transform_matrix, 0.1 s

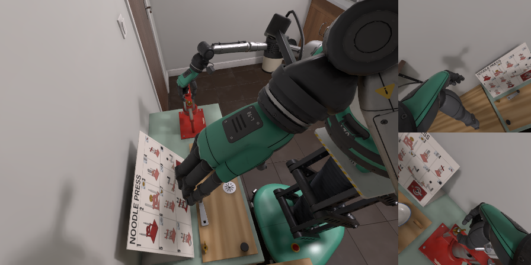R 532 -424 253, 0 0 -100, 99 17 0, 13, tips 15 27 125, 15 66 126, 6 43 74, -10 40 66, -21 39 59. L 512 155 562, 0 0 -100, -100 0 0, 96, tips 15 12 123, 21 -106 124, 4 -106 125, -13 -107 122, -28 -104 102. Base. Camera 553 306 837, -4 -66 -75, -98 17 -9
right matrix: -0.167 0.986 -0.002 0.532 0.986 0.167 -0.005 -0.424 -0.004 -0.003 -1.000 0.253; gripper: 0.013; thumb: 0.015 0.027 0.125; index: 0.015 0.066 0.126; middle: 0.006 0.043 0.074; ring: -0.010 0.040 0.066; little: -0.021 0.039 0.059
left matrix: 0.000 -1.000 0.001 0.512 -1.000 0.000 0.003 0.155 -0.003 -0.001 -1.000 0.562; gripper: 0.096; thumb: 0.015 0.012 0.123; index: 0.021 -0.106 0.124; middle: 0.004 -0.106 0.125; ring: -0.013 -0.107 0.122; little: -0.028 -0.104 0.102
base: 0.000 0.000 0.000

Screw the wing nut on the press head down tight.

right matrix: 0.007 1.000 0.001 0.532 1.000 -0.007 -0.006 -0.424 -0.006 0.001 -1.000 0.250; gripper: 0.011; thumb: 0.015 0.029 0.124; index: 0.015 0.064 0.125; middle: 0.006 0.044 0.074; ring: -0.010 0.040 0.065; little: -0.021 0.038 0.059
